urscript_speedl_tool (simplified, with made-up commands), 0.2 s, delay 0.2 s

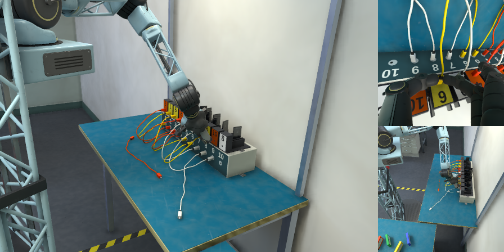R 74 558 1288, 26 80 54, -60 -30 74, 7, tips 0 -17 159, 30 95 176, 0 13 161, -30 96 176. Camera 1493, 1 37 93, 100 -4 0

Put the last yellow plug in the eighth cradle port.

speedl(in_tool([0.012, 0.048, -0.086, 0.01, 0.03, -0.03]), a=5)
rq_move(231)
set_thumb([0.000, -0.010, 0.001])
set_index([0.000, 0.050, -0.027])
set_middle([0.000, 0.013, 0.000])
set_ring([0.000, 0.045, -0.028])
